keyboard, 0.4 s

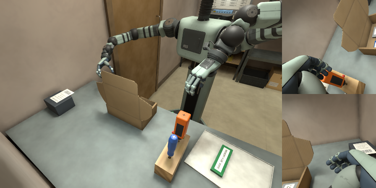R -219 425 775, 52 50 -69, -80 0 -60, 60, tips 12 3 105, 18 75 106, 4 75 105, -11 76 102. L 202 313 445, -1 100 0, 87 1 49, 56, tips 13 -5 104, 17 -74 105, 3 -74 105, -11 -75 102. Base. Camera 1391, -1 61 79, 100 2 0

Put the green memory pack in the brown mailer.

R> d1 s1 L> d62 f33 s63 e29
